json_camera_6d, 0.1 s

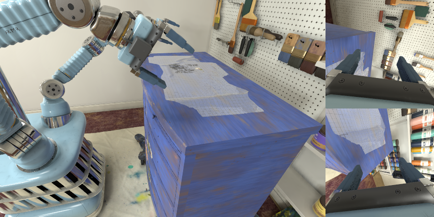R 26 -101 397, 79 38 47, 58 -70 -41, 94. L 65 -444 996, 91 19 38, 36 -80 -47, 94. Camera 1147, 3 -83 -55
{"right": {"position": [0.026, -0.101, 0.397], "rotation": [-0.170, -0.602, 0.780, 0.583, -0.699, -0.413], "gripper": 0.094}, "left": {"position": [0.065, -0.444, 0.996], "rotation": [-0.216, -0.568, 0.794, 0.363, -0.802, -0.474], "gripper": 0.094}}

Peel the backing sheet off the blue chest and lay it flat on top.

{"right": {"position": [0.009, -0.102, 0.386], "rotation": [-0.176, -0.602, 0.779, 0.611, -0.687, -0.392], "gripper": 0.094}, "left": {"position": [0.015, -0.446, 0.973], "rotation": [-0.214, -0.569, 0.794, 0.434, -0.783, -0.445], "gripper": 0.094}}
